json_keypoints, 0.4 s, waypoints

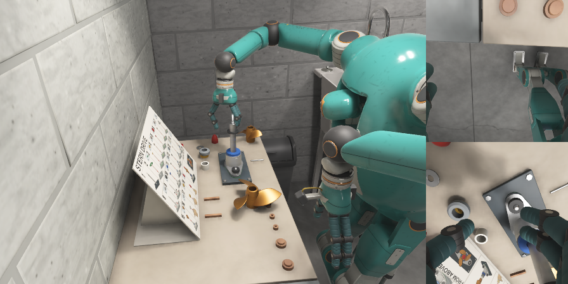R 463 -250 926, 5 11 -99, -91 42 0, 48, tips 0 -33 146, 12 32 147, -12 32 147. L 276 307 907, 0 0 -100, 0 -100 0, 126, tips 0 75 145, 12 -74 147, -12 -74 147. Base. Camera 535 842 1453, -2 -88 -47, -100 5 -5
{"right": {"points": [457.1, -262.9, 1045.2, 494.4, -264.5, 926.1, 432.3, -235.7, 925.9], "thumb": [0.0, -33.2, 145.5], "index": [11.5, 32.4, 146.7], "middle": [-11.5, 32.4, 147.0]}, "left": {"points": [276.3, 307.8, 1026.6, 276.1, 234.3, 906.8, 275.9, 380.4, 906.3], "thumb": [0.0, 75.1, 145.4], "index": [11.5, -74.0, 146.6], "middle": [-11.5, -74.0, 146.6]}, "base": [0.0, 0.0, 0.000]}

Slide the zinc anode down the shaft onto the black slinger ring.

{"right": {"points": [507.5, -294.6, 983.8, 557.4, -289.2, 869.4, 507.3, -241.2, 870.9], "thumb": [0.0, -33.9, 145.5], "index": [11.5, 32.6, 146.7], "middle": [-11.5, 33.5, 147.0]}, "left": {"points": [276.5, 307.8, 1026.7, 276.3, 234.4, 906.9, 276.1, 380.5, 906.5]}, "base": [-0.1, 0.2, 0.000]}
